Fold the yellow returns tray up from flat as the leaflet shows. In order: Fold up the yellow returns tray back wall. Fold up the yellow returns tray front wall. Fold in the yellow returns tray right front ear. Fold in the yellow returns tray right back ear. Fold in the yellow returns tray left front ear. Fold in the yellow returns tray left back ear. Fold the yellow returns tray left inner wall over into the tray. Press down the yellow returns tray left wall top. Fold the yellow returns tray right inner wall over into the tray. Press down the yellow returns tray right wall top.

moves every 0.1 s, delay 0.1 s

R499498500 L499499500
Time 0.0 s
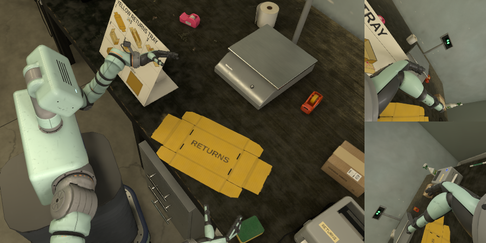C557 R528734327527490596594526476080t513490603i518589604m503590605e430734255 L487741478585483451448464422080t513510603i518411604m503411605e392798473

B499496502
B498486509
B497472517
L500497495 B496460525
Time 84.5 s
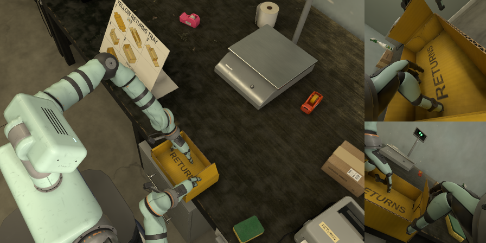C557 R506791371524590535583462542059t512489603i512585604m505537563e483784273 L500812412502600500417501556060t513511601i513411603m505464563e434717449

R491503515485495510500i503494502
R496506513485495510500i503493502 Lt502495501
R500508511486495510500t500501500
R503506510486495510500e505497529 Lt500495501
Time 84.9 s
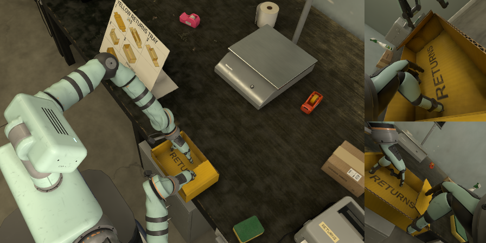C557 R503793376508598516584485552057t513489603i513580606m505537563e479787289 L500812412502600500417501556060t513511601i513412603m505464563e434717449

R507503510485495510500e513493529 Lt504496501
R512501512487496507500e519490527 Lt503496501
R516500515491498503500e523488523 Lt504496502
R517506516493500496500i500502499e523488516
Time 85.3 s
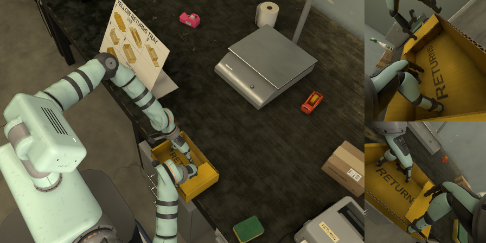C557 R506795381496600496581505559054t513490603i515576607m505537563e484784301 L500812412502600500417501556060t513511601i513411603m505464563e434717449

R516514515494500489500e520489509 Lt503496501
R511519509493500487500i499503499e513492505 Lt502495501
R505520502492500489500i499502500
R503518497491500491500 Lt500495501
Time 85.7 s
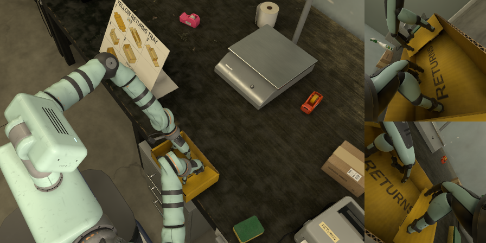C557 R512802385511598485581500558055t513490603i514578606m505537563e492780307 L500812412502600500417502556060t513511601i513412604m505464563e434717449

R503515495491500492500 Lt504495501
R504511494493500493500 Lt503496501
R504508494494500495500 Lt502496501
R505506493496500497500
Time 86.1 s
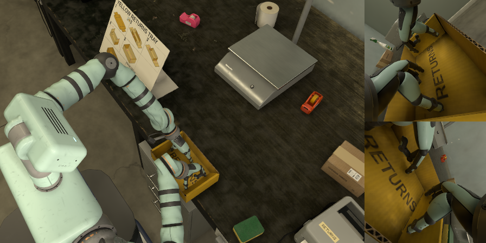C557 R514807383523594473581497559056t513490603i514579606m505537563e492780308 L500812412502600500417501556060t513511601i513412603m505464563e434717449

R506506491i499500500 Lt500495501
R507504491 L496509500501500501500t503496501
R508502489
R509502488 L497509500t502497501
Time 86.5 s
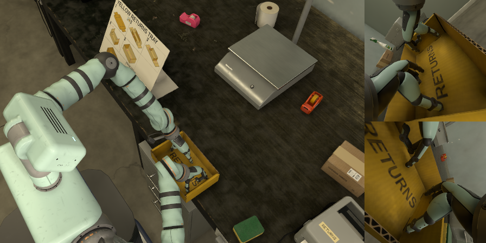C557 R516809380525593472580497559056t516489603i516580606m505537563e492780306 L499812412502600501417501556058t513509602i513412604m505464563e435716448

R510502487t495500500
R511502487t494500499i495499499 Lt498498500i500513503
R511502488t492500499i493498499 Lt501499500
R509502490t491501499
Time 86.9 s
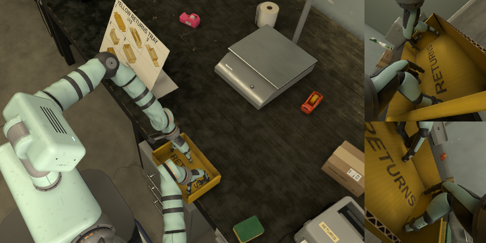C557 R517808378524593472580497560057t518489603i518582606m505537563e494780302 L499812412501600501417501556055t516507602i513414604m505464563e435716448

Rt491502500i491497500 Lt500501500
Rt491504501i492495501
Rt491505501i492494501 Lt496501500
R504501496t492506501 Lt500501500
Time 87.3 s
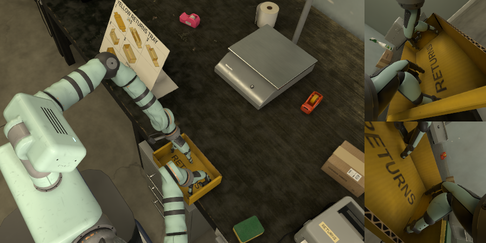C557 R519809376524593472580497560058t515489603i515582606m505537563e494780301 L500812411501600501417501556053t517505603i513415605m505464563e436716448

Rt492507501
Rt493507501i494494500
Rt493505500
Rt494504499i495495500 Lt498501500
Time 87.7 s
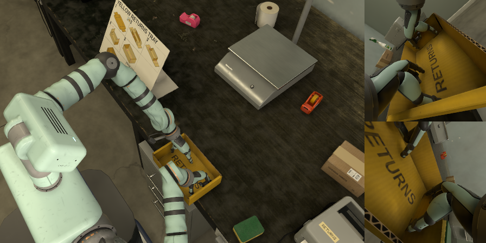C557 R519809376524593472580497560055t512492603i513582606m505537563e494780301 L500812412501600501417500556053t517505603i513415605m505464563e435716448

Lt500501500
Rt495502500
Rt495502500 Lt498501500
Rt496502500i497496500 Lt500501500
Lt498501500
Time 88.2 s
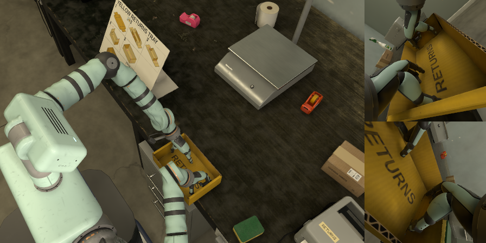C557 R519809376524593472580497559053t511493603i512582606m505537563e494780301 L500812411501600501417500556053t517506603i513415605m505464563e435716448

Rt497502500 Lt500501500
Lt499501500
Rt497502500i497496500 Lt500501500
Rt498502500i498495500
hold
Rt498501500i498495501
Ri498494501
Rt498501500i498493501 Lt501500500
Lt500501500
Ri498493501
Rt499501500
Ri498493501 Lt501500500
hold
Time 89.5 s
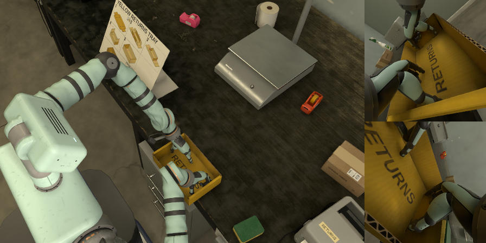C557 R520809375525593472580497560052t513494603i513581606m505537563e494780300 L500811411501600501417500556054t517506603i513415605m505464563e436716448

Ri498493501 Lt502500500
hold
Lt502500499
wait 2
Lt502499500
Rt499500500 Lt501500500i499510502
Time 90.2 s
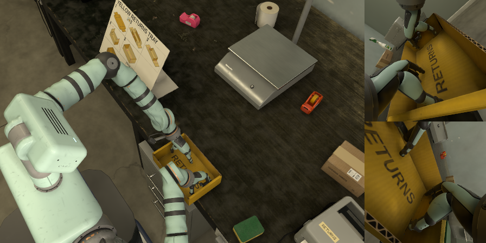C557 R520809375525593472580497560052t513495603i513581606m505537563e494780300 L500811411501600501417500556054t518507603i513416605m505464563e436715447

Lt499500500
Lt500500499
Lt500500499
Ri497494501
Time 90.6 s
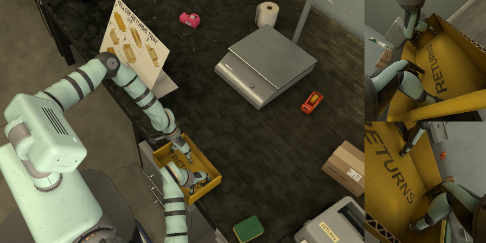C557 R520809375525593472580497560052t513494603i513581606m505537563e494780300 L500811411501600501417500556054t517506603i512416605m505464563e436716448

Rt500500499 Lt501500500
Rt501500500i497494500
Rt501499500i496495500 Lt500499499
Rt499497501i496496500 Lt499500499
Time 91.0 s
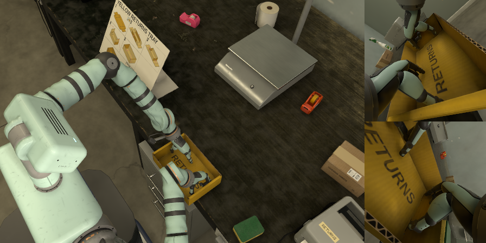C557 R520809375525593472580497560052t514494603i513581606m505537563e495779300 L500811411501600501417500556054t518507603i513416605m505464563e436716448

Rt499496501
Lt500500499i500509501
Rt499498500
Ri496496500 Lt499499499
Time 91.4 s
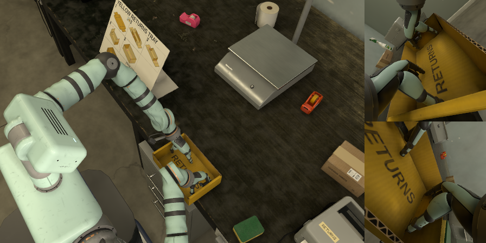C557 R519809375525593472580497560056t513490604i513581606m505537563e495779300 L500811411501600501417501556054t518507603i513417605m505464563e436716447

hold
Li500510502
Lt498499500
Ri496497500 Li501510502
Lt497500500
hold
Lt496500499
hold
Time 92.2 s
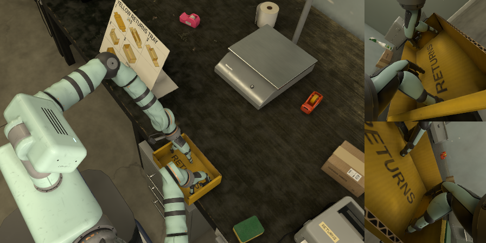C557 R519809375525593472580497560057t513490603i513581606m505537563e495779300 L500811411501600501417500556053t518506603i513416605m505464563e436715447

hold
R502496499503501495500
R503491499508500489500
R503488500511501486500 Lt495499500
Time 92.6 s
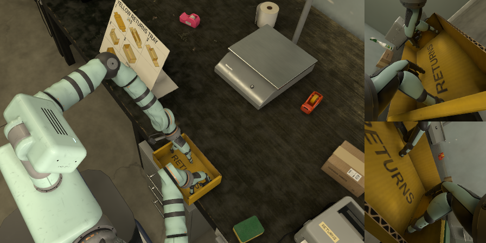C557 R520808375529592475579491560056t513489603i513579606m505537563e495779299 L500811411501600501417501556054t518507603i514417605m505464563e436715447

R503488500512503485500
R503489500512503486500i496501499 Lt494499500
R503489499513502488500i496502499 Lt494499499
R503489498515500490500i496504498 Li499510501
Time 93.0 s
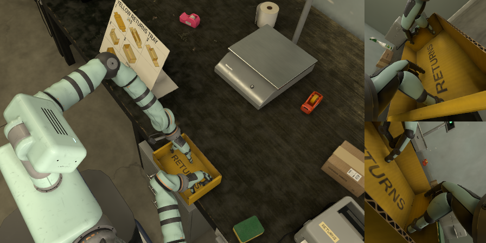C557 R521803376547588491576465555055t513489603i514576606m505537563e496779295 L500811411501600501417500555053t518506603i513416605m505464563e436715447

R503491498516499493500e509494483 Lt493500499
R504493497516497496500
R504496497516496499500i496502500 Li500510502
R502501499511499500500i500504500 Lt493499499
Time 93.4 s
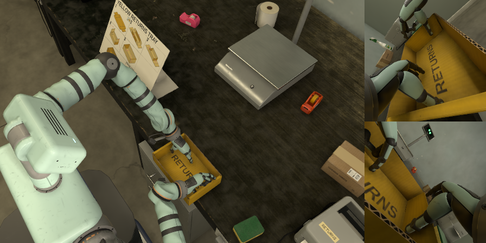C557 R522800376554583513570446547058t516487603i510580605m505537563e500777287 L500811411501600501417501556054t517507603i512417605m505464563e436716447

R501505500504503499500t496503501i502507499
R500507500i503507499
R499509500t495502500 Lt493499500i501509502
R498511500500500500500t494502500
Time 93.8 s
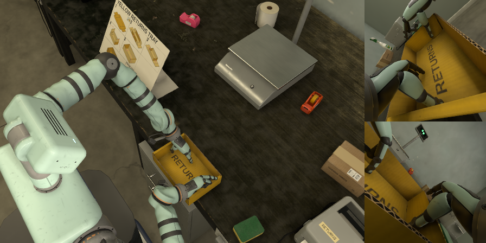C557 R522802375555581518571443541061t516489603i512588604m505538562e499777285 L500811411501600501417501556053t517506603i512417605m505464563e436716447

R498513500500501501500 Lt492499499
R498513501499502501500t493500500m501497499
R499513501499501500500m501496499 Li502510502
Rt493499499m501494501
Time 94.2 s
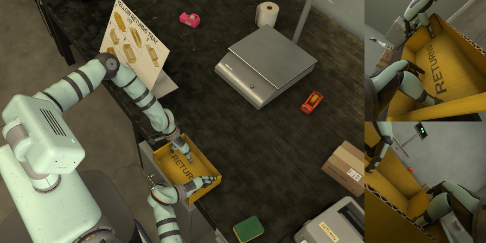C557 R522802375555582517572443540061t515491604i513589604m505541561e497778285 L500811411501600501417500555053t516506603i512417605m505464563e436716447

Rt493499499m500492501
hold
Rt492498498m500491501
Lt492499499
Rm501491501 Li502510502
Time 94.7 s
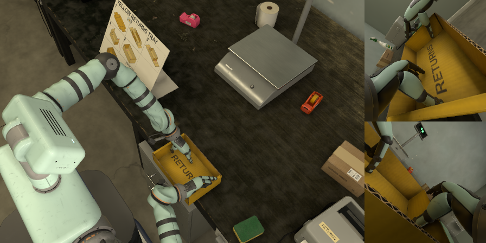C557 R522802375555582517572443540061t514491604i513589604m505540562e497778285 L500811411501600501416501555053t516506603i513417605m505464563e436715447

Rt490499498m501491500
Rt491499498m501491500 Lt491499499
Rm500491499
Rt492499499
Rt490500499m500491499
Rt492500499m501491500 Lt490499499
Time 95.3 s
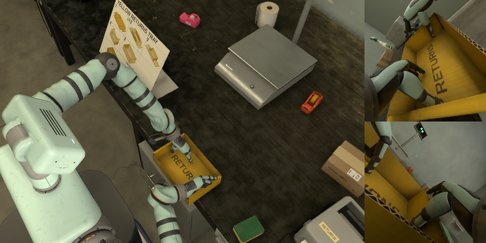C557 R522802375555582517572443539061t514489603i513589604m505538562e497778286 L500811411501600501416500555053t517506603i513416605m505464563e436715447

Rt489501498
Rm501491499
Rt490501498
Rt494501499 Lt489499499
Rt493501499m500491498
Rt496501499m500491497
Rt495501499
Rt496501499m501490497 Lt488499499
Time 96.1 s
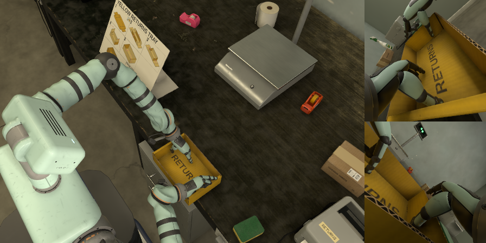C557 R522802375555582517572443539061t514489602i513589604m505537563e497778286 L500811411501600501416500555053t517505603i513416605m505464563e436715447

Rt495502500m501490496
Rt497503500
Rt495504501m501491495
Rt495506501
Lt487499499
Rm500491494 Li501510502
R498512500 Lt487499498
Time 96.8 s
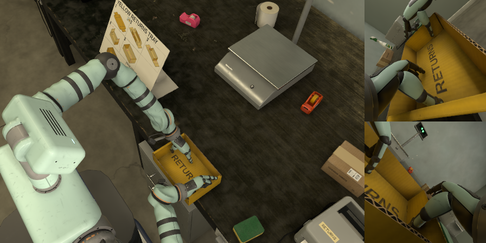C557 R522802375555582517572443540060t515489602i513589604m505536563e497778286 L500811411501600501416500555053t516505603i513416605m505464563e436715447

R500503501500499499500e504498498
R501496502500498499500m500491494 Lt487499498
R501496502m501493495 Lt486499498
R501498502m500498499
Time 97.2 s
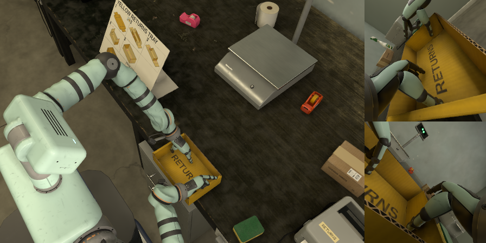C557 R522801375554582518572444541054t516491602i513589604m505528558e499778285 L500811411501600501416501555053t515506603i513417606m505464563e436715447

R501502501t494503500m500506504 Li501509501
R501505501m500508505
R500508500m500507504 Lt487498498
R499510500m500504502
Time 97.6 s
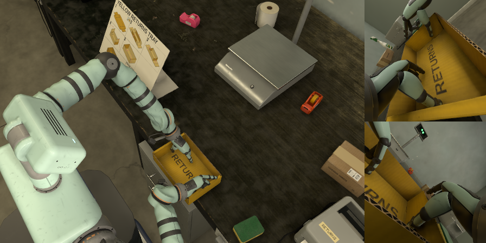C557 R522801375555582518572443541056t516492603i513589604m506533559e498778285 L500811411501600501416501555053t514505603i512417605m505464563e436715447

R499512500m500502503
R500514500499501500500m500502503
Rm500500506
R501512501
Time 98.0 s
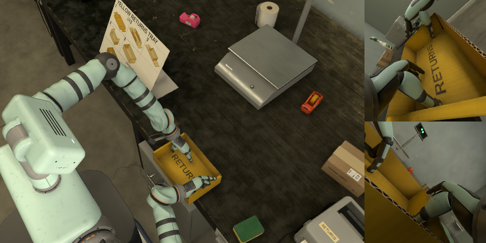C557 R521802375555582517572443540056t516495603i513589604m505539557e497778285 L500811411501600501416500555052t513505603i512417605m505464563e436715447

Rm500497507 Li503510502
Rm500497507
Rm499496508 Lt490499499
Li504510503
Rm500496508
Rm500496508 Li504510502
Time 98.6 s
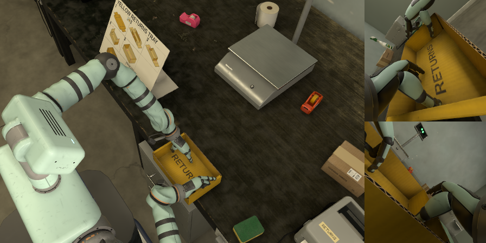C557 R521802375556581517572443540056t516495603i513589604m505539559e497779285 L500811411501600501416500555052t513505603i512416605m505464563e436715447

Rm500495508
Lt490500499
Li503509502
Rm501496507 Lt490500499i503510502
